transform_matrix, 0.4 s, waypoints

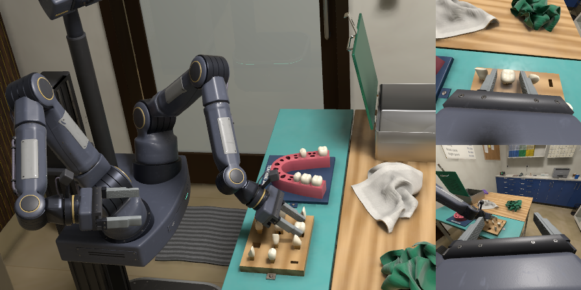R 249 -426 331, 91 38 -17, 39 -92 7, 110. L 558 -124 53, 77 1 -64, 1 -100 0, 49. Base. Camera 817 -1501 1195, -27 81 -52, 96 24 -12
right matrix: 0.129 0.394 0.910 0.249 0.133 -0.916 0.378 -0.426 0.983 0.072 -0.171 0.331; gripper: 0.110
left matrix: 0.640 0.006 0.768 0.558 0.002 -1.000 0.006 -0.124 0.768 -0.002 -0.640 0.053; gripper: 0.049
base: 0.000 0.000 0.000

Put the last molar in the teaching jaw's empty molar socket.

right matrix: 0.128 0.394 0.910 0.249 0.134 -0.916 0.378 -0.426 0.983 0.074 -0.170 0.331
left matrix: 0.640 0.007 0.769 0.558 0.003 -1.000 0.006 -0.125 0.769 -0.001 -0.640 0.053; gripper: 0.029
